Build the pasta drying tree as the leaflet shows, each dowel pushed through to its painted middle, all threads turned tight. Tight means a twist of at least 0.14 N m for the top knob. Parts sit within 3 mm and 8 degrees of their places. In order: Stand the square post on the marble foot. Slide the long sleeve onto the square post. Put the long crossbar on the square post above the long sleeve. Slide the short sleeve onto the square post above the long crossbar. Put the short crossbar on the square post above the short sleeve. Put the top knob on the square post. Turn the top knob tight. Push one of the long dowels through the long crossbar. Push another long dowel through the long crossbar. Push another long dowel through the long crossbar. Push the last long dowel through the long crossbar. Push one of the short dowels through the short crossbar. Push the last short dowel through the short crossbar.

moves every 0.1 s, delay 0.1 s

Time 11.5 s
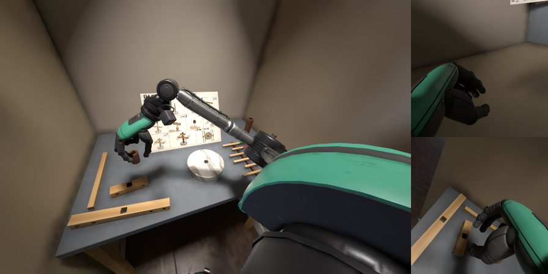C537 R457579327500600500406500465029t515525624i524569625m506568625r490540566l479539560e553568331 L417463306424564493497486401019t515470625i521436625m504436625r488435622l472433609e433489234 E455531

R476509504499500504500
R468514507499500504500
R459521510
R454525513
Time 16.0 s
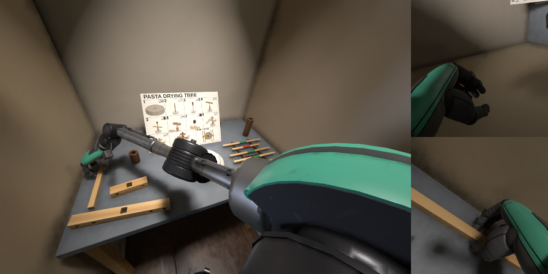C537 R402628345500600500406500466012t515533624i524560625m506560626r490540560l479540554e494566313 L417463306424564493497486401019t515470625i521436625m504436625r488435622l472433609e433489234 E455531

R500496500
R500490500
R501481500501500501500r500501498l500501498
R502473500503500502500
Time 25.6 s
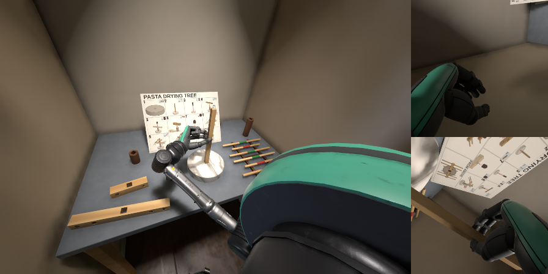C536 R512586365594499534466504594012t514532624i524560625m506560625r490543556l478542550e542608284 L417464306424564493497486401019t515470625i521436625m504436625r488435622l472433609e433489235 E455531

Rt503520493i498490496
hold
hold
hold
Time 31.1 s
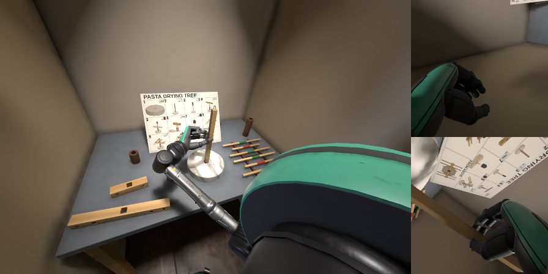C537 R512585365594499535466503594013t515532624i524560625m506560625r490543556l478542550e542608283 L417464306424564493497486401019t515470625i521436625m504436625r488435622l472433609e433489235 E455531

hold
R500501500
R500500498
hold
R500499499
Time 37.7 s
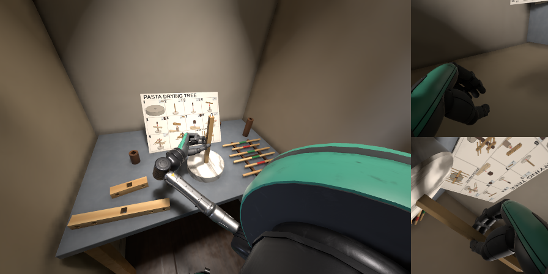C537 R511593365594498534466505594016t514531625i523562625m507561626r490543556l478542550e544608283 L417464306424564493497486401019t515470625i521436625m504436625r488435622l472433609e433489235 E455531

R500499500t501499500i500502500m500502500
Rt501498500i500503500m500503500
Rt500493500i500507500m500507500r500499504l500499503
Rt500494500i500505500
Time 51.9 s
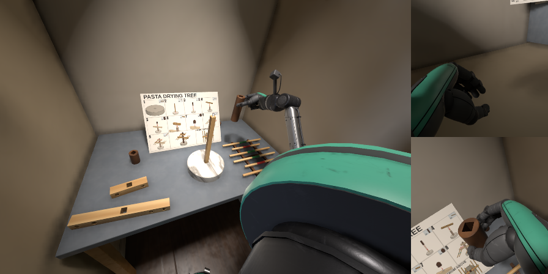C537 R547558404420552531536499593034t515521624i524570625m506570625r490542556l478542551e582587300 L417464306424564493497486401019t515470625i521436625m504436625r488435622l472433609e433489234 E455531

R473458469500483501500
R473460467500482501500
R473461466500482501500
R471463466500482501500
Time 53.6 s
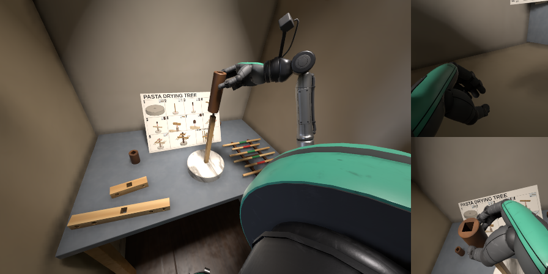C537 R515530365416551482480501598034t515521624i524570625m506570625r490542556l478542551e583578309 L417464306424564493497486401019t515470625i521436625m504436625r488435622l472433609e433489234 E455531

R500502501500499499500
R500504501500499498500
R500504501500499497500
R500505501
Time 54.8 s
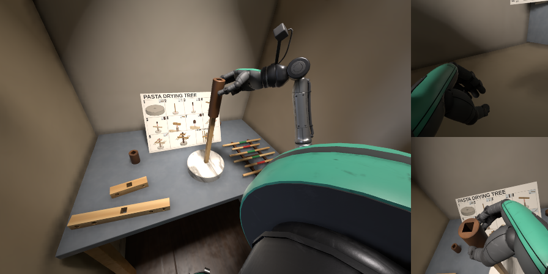C537 R515536366417553481478501598034t514521624i524570625m506570625r490543556l478542551e582581307 L417464306424564493497486401019t515470625i521436625m504436625r488435622l472433609e433489234 E455531

R500504500
R500503500
R500502500
hold
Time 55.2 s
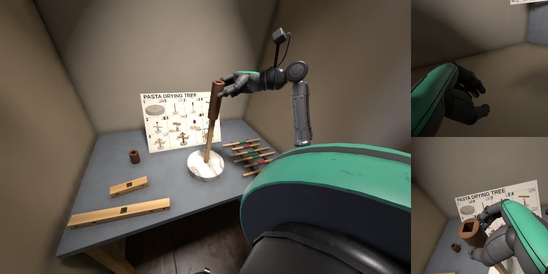C537 R515538366417553481478502598034t514521624i524570625m506570625r490543556l478542551e582582306 L417464306424564493497486401019t515470625i521436625m504436625r488435622l472433609e433489234 E455531

hold
R500507499e502504493
R500517499
R500528499
R500535500
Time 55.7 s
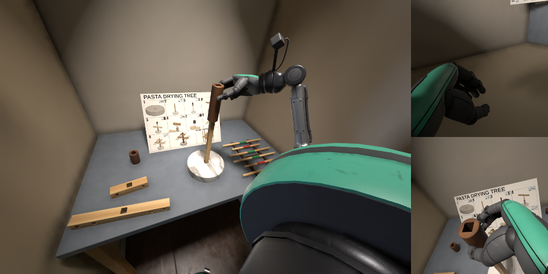C537 R515542366417553481478502598034t514521624i524570625m506570625r490543556l478542551e582586302 L417464306424564493497486401019t515470625i521436625m504436625r488435622l472433609e433489234 E455531

R499540500
R499541499
R500542499t502518496
R500542499
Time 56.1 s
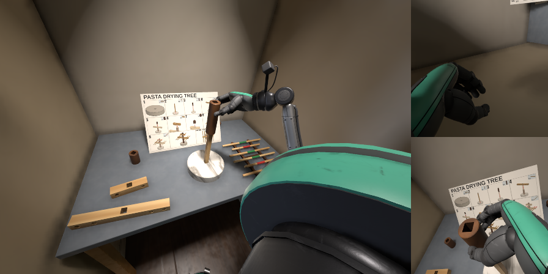C537 R515558366417553481478502598034t514521624i524570625m506570625r490543556l478542551e579594292 L417464306424564493497486401019t515470625i521436625m504436625r488435622l472433609e433489234 E455531

R500542500
R500541500
R500541500
R500541499501501500500
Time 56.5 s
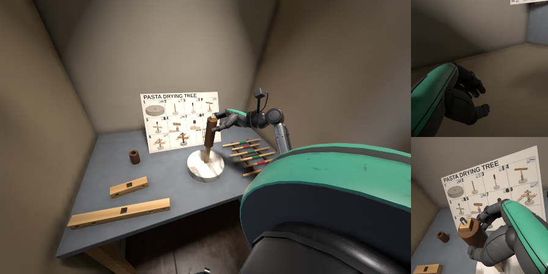C537 R515575366417553481478501598034t515521624i524570625m506570625r490543556l478542551e576599282 L417464306424564493497486401019t515470625i521436625m504436625r488435622l472433609e433489234 E455531

R500541499
R500539499
R500533500
R500526500
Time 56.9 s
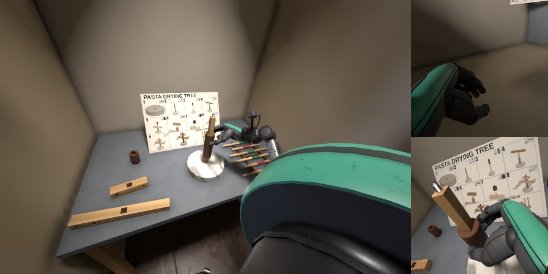C537 R515592366417553481479501598034t515521624i524570625m506570625r490543556l478542551e573602274 L417464306424564493497486401019t515470625i521436625m504436625r488435622l472433609e433489235 E455531

R500517500
R500510500t501513498i499494499m500492498
Rt500505499i500498499m500497499
Rt500499500i500501500m500501500
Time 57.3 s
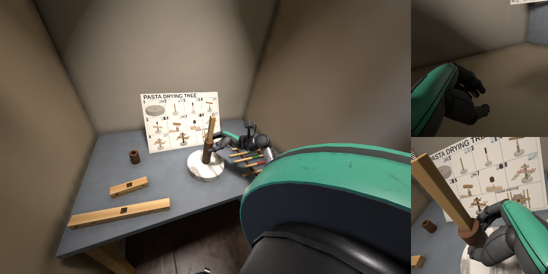C537 R515598366417553481479501598034t515520624i523570625m506570625r490543556l478542551e572603272 L417464306424564493497486401019t515470625i521436625m504436625r488435622l472433609e433489234 E455531

Rt500499500i500501500
Rt500499500i500502500m500502500
Rt500498500i500502500m500502500
Rt500495500i500506500m500507500r500499501l500499501
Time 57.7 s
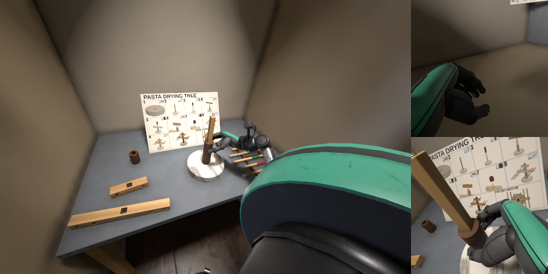C537 R515598366417553481479501598039t515518624i524573625m506573625r490543556l478542551e572603272 L417464306424564493497486401019t515470625i521436625m504436625r488435622l472433609e433489234 E455531

Rt500493500i500509500m500509500r500500503l500500503
Rr500499504l500499504
Rr500498507l501498506
Rl501498504
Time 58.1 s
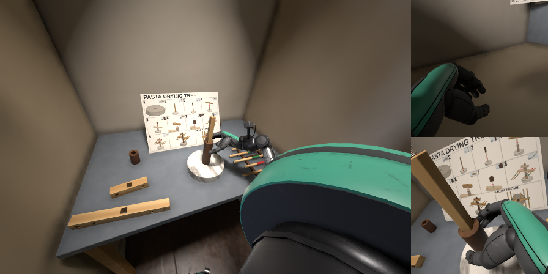C537 R515598366417553481479501598054t514512624i524581625m507581625r490541561l478541556e572603272 L417464306424564493497486401019t515470625i521436625m504436625r488435622l472433609e433489234 E455531

Rr500499504l500500502
Rr500500502l500500502
Rr500500502
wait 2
R504496500l501499500
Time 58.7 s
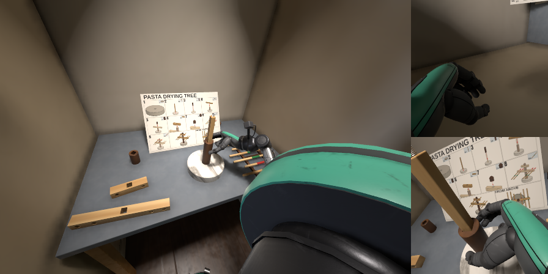C537 R515598366417553481479501598055t514511624i524581625m507582625r490540566l478540559e572603272 L417464306424564493497486401019t515470625i521436625m504436625r488435622l472433609e433489234 E455531

R510492502
R516485505
R519479509t501503500i500497500m500497500
R518471515i500499500m500499500
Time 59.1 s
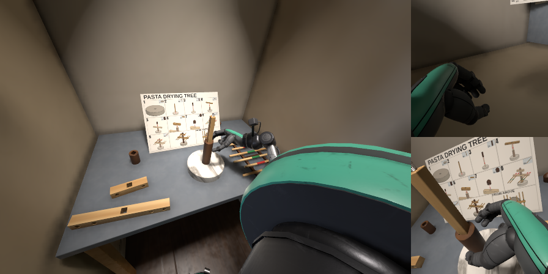C537 R520593368417553482479501598054t515512624i524581625m507581625r490540566l479539559e575601275 L417464306424564493497486401019t515470625i521436625m504436625r488435622l472433609e433489235 E455531

R515465521t501509499i500496500m500496499r500500498l500500499
R507460527t500503500m500497500r501500500l500501500
R497457529t500505500i500497500m500496500r500500499
R485456528t500499500i500499500m500499500r500500501l500500501
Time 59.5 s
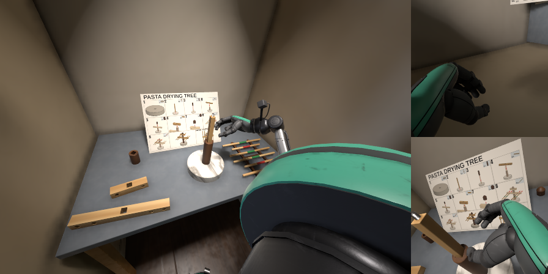C537 R523578378417553481479501598044t515518624i524577625m506577625r491540565l479539559e578595290 L417464306424564493497486401019t515470625i521436625m504436625r488435622l472433609e433489234 E455531

R476458524
R467461517500500500500m500501500
R460465509499500500500
R455473499498500498500
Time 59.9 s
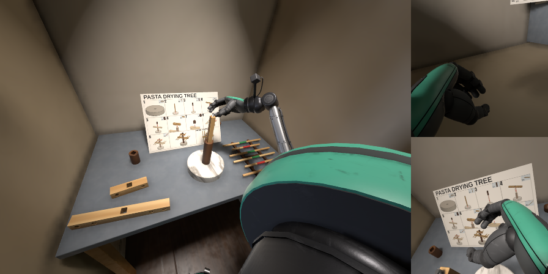C537 R511562385418553481478502598045t515517624i524577625m506577625r490540566l478539560e578587305 L417464306424564493497486401019t515470625i521436625m504436625r488435622l472433609e433489234 E455531

R452480489497500497500
R451489479495499494500
R452496472493499492500
R454504467493498490500
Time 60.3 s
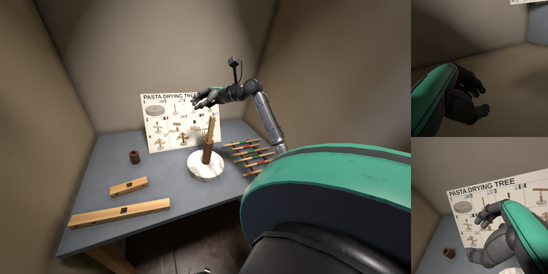C537 R492557378422558476478510597045t515517624i524577625m506577625r490540566l478539560e577580313 L417464306424564493497486401019t515470625i521436625m504436625r488435622l472433609e433489234 E455531

R457510464493498490500
R461515461494498491500e500486512
R464518459496498492500
R466521458498497492500
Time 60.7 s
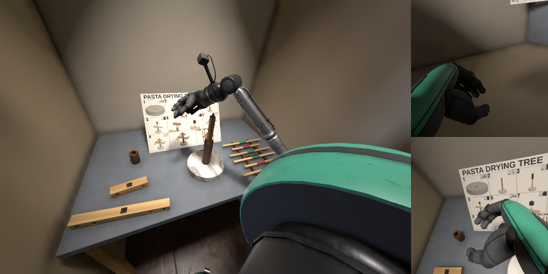C537 R476563363431566469478521595045t515517624i524577625m506577625r490540566l478539560e577574318 L417464306424564493497486401019t515470625i521436625m504436625r488435622l472433609e433489234 E455531

R469523458499497492500
R471526458501498493500
R473528457502498494500
R474529457503498495500
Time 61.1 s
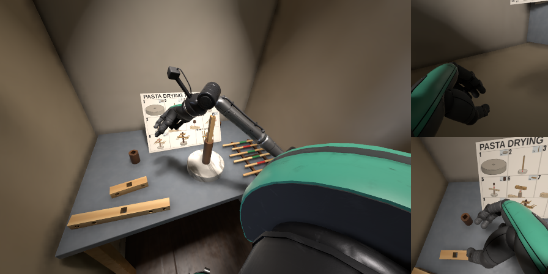C537 R465573346439573468477522595045t515517624i524577625m506577625r490540566l478539560e574573320 L417463306424564493497486401019t515470625i521436625m504436625r488435622l472433609e433489234 E455531

R476530457503498495500
R477532457505498495500
R478534457506498495500
R480535458508498495500
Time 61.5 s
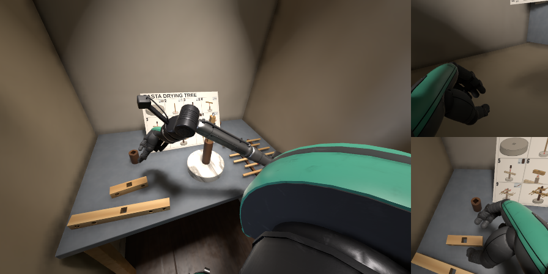C537 R455587329445579472476518595045t515517624i524577625m506577625r490540566l478539560e566580319 L417463306424564493497486401019t515470625i521436625m504436625r488435622l472433609e433489234 E455531

R481536459509498495500
R483538461510498495500
R485540463510499495500
R488540469509499496500
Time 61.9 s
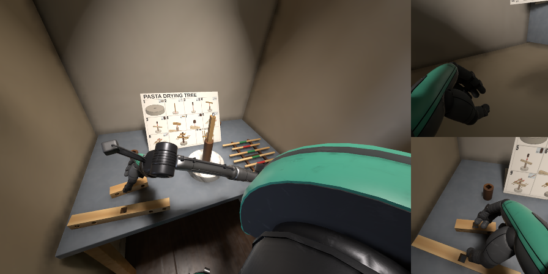C537 R449602314452586481475507597045t515517624i524577625m506577625r490540566l478539560e557589315 L417463306424564493497486401019t515470625i521436625m504436625r488435622l472433609e433489234 E455531

R491537475507499498500
R495529484504500499500
R497521491e500504494
R499511497501500500500
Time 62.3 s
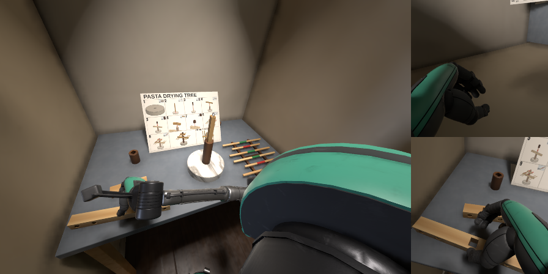C537 R446615306454588487475501597045t515517624i524577625m506577625r490540566l478539560e555594310 L417463306424564493497486401019t515470625i521436625m504436625r488435622l472433609e433489234 E455531

hold
hold
hold
R500503501
R500507502
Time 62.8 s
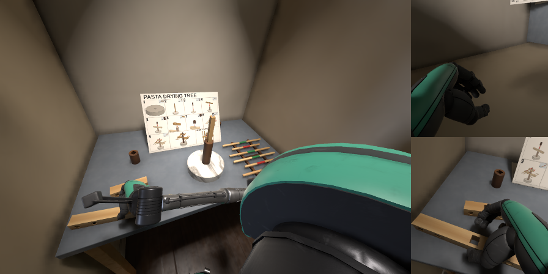C537 R446616306454588487474500597045t515517624i524577625m506577625r490540566l478539560e555594310 L417464306424564493497486401019t515470625i521436625m504436625r488435622l472433609e433489234 E455531

R501512502500501500500
R501515502
R500519501
R500519501
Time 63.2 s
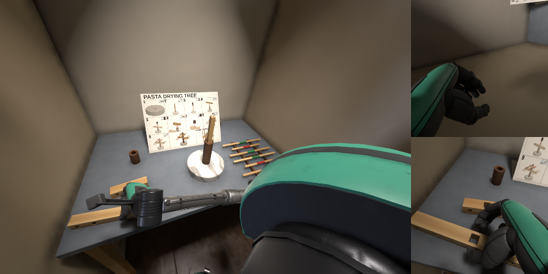C537 R446621307454588488475500597045t515517624i524577625m506577625r490540566l478539560e557594308 L417464306424564493497486401019t515470625i521436625m504436625r488435622l472433609e433489234 E455531

R500516500
R501512500
R501507499
hold
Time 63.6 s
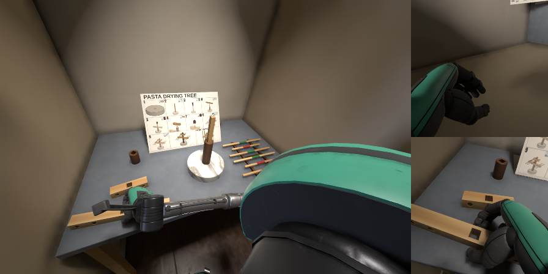C537 R446627308453588488475500597045t515517624i524577625m506577625r490540566l478539560e558595307 L417464306424564493497486401019t515470625i521436625m504436625r488435622l472433609e433489234 E455531

hold
Rt500502500i500498500m500498500
R500501500t500504500i500496500m500495500
Ri500496500
Rt500504500i500496500m500495500
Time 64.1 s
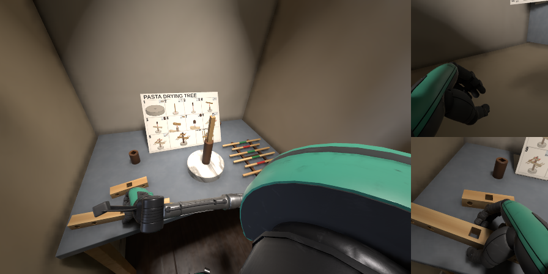C537 R446627308454588488475500597040t515519624i524574625m506574625r490540566l478539560e558595307 L417464306424564493497486401019t515470625i521436625m504436625r488435622l472433609e433489235 E455531

Ri500496500m500495500
Rt500503500i500496500m500495500
R500501500500500500500t499503500i500496500m500495500
Rt499503500i500496500m500501500
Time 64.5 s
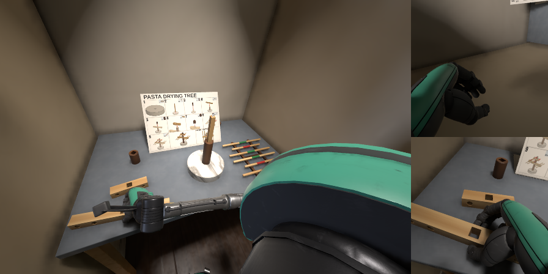C537 R446627308454588488475500597031t516523624i524569625m506569625r490540566l478539560e558595307 L417464306424564493497486401019t515470625i521436625m504436625r488435622l472433609e433489235 E455531

R500501499t500503500i500501500m500501500
Ri500499500m500497499
Rt501510498i499494499m500492498r500501498l500500498
Rt501517496i499490498m499489497r500500497l501500497
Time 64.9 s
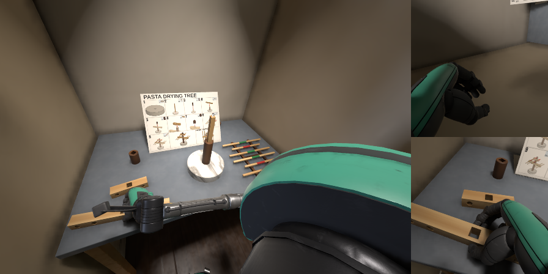C537 R446628308454588488475500597028t515524624i524568625m507568625r490540565l478539559e558595307 L417464306424564493497486401019t515470625i521436625m504436625r488435622l472433609e433489235 E455531

Rt502518495i499490497r500500497
Rt502520495i499490498m499490497r500500497l501501497
Rr500500497
Ri499491498r500500497l500500498
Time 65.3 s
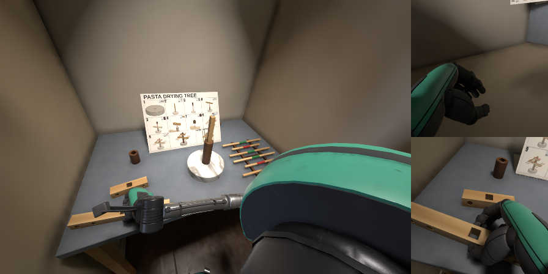C537 R446628307454588488475500597027t516524624i524566625m506566625r490540561l479540556e558595307 L417464306424564493497486401019t515470625i521436625m504436625r488435622l472433609e433489235 E455531

Rr500500497l500500498
hold
R500497500t501521494r500501497l500501498
R500491501
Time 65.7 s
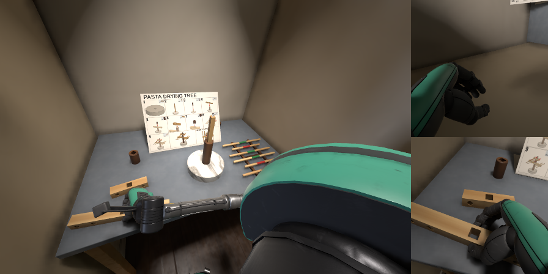C537 R446627307454588488475500597027t515525624i524566625m506566625r490541558l479540553e558595307 L417464306424564493497486401019t515470625i521436625m504436625r488435622l472433609e433489235 E455531

R499480502500499500500t501517495i499492497m500492497l500501498e496496508
R498468503500497499500t501515496i499493498m500493497r499501499e493493512
R498458507499495498500l500501499e491489517
R497451511499492497500t501517495m500492497r500501499e489485520
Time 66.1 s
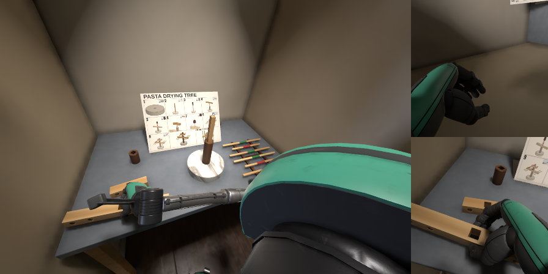C537 R446616309456589486472501596027t515524624i524567625m506567625r490542557l478541551e556592311 L417464306424564493497486401019t515470625i521436625m504436625r488435622l472433609e433489234 E455531

R498448517499490496500t502519495i499491498m500491497r500502499
R498447522499488495500t502520495m500490497
R500449528499489496500
R503451532499490497500
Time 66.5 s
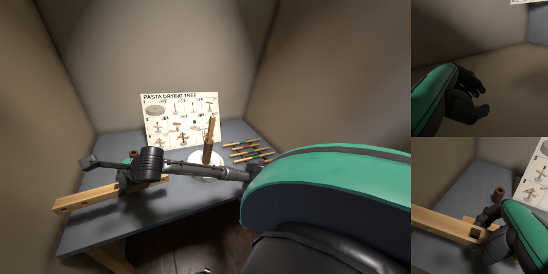C537 R445596317464591479458505591027t515525624i524567626m507567626r490543556l478542551e551585320 L417464306424564493497486401019t515470625i521436625m504436625r488435622l472433609e433489234 E455531

R507455535499492497500
R511457537499494498500
R515460538500496499500
R519462539500497499500
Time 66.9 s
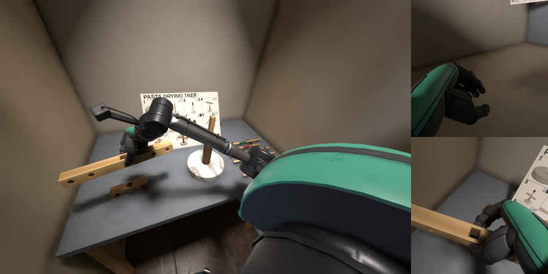C537 R449579331468591474450507586027t515525624i524567626m507567626r490543556l478542551e552576327 L417464306424564493497486401019t515470625i521436625m504436625r488435622l472433609e433489234 E455531

R523465539500498499500e516478510
R528467538500499500500
R532469537500500501500
R536471534500501501500
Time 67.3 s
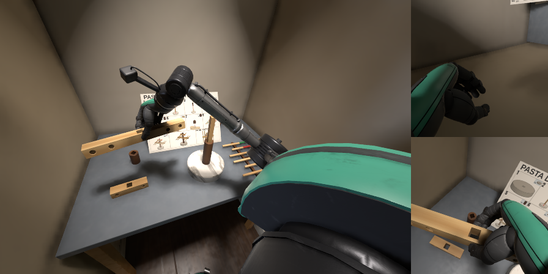C537 R460566346469591474448507585027t515525624i524567626m507567626r490543556l478542551e559568330 L417464306424564493497486401019t515470625i521436625m504436625r488435622l472433609e433489234 E455531

R540473531500502502500
R543474529501503502500
R546475525501503502500
R548475522501504502500
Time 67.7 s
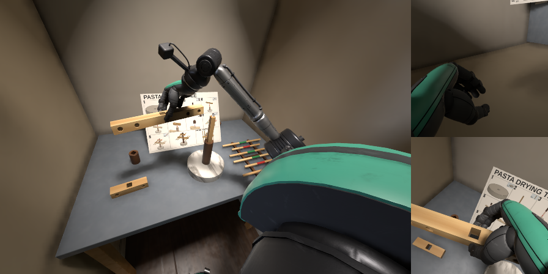C537 R477555358466591475451505587027t515525624i524567626m507567626r490543556l478542551e571561328 L417464306424564493497486401019t515470625i521436625m504436625r488435622l472433609e433489234 E455531

R550477519500506503500e524500487
R551479516501507503500e515512487
R553483512501507503500
R553488508501506503500
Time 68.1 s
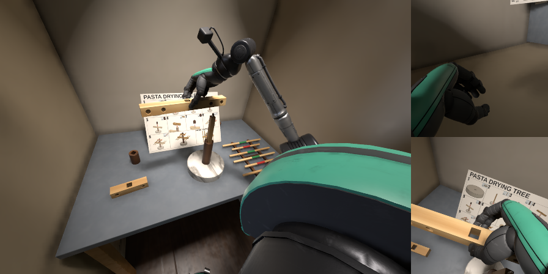C537 R497546365460589480458502591027t515525624i524567626m507567626r490543556l478542551e578564322 L417464306424564493497486401019t515470625i521436625m504436625r488435622l472433609e433489234 E455531

R549495505500506503500
R541503502500504501500t503520495i498490497m499489496
R529510500500503500500
R517513500e503513488
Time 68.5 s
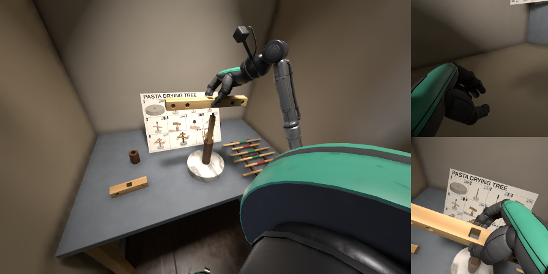C537 R514546366455588483464500593027t515525624i523567625m507567626r490543556l478542551e579574317 L417463306424564493497486401019t515470625i521436625m504436625r488435622l472433609e433489234 E455531

R508511500e504507491
Re503502496
R500501499
hold
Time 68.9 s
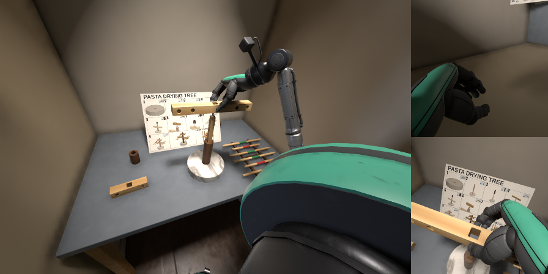C537 R516549366456588483464500593027t516525624i523567625m506566626r490543556l478542551e580576314 L417464306424564493497486401019t515470625i521436625m504436625r488435622l472433609e433489234 E455531

hold
hold
hold
R500500500
R500501500500499500500
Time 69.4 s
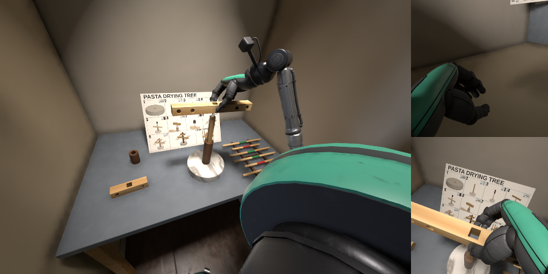C537 R516549366456588483464500593027t516525624i523567625m506566626r490543556l478542551e580576314 L417464306424564493497486401019t515470625i521436625m504436625r488435622l472433609e433489234 E455531

R500503500
R500504500500498500500
R500505500
R500505500
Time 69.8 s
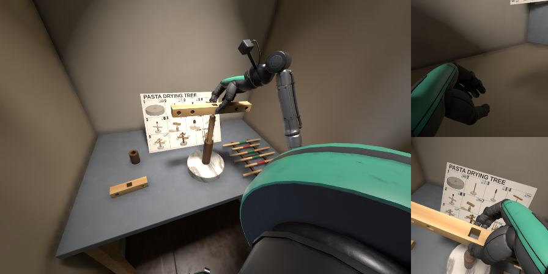C537 R516551366456588482462500593027t516525624i523567625m506566626r490543556l478542551e579577314 L417464306424564493497486401019t515470625i521436625m504436625r488435622l472433609e433489234 E455531

R500505500
R500504500
R500504499t501520494m499490496
R500505499
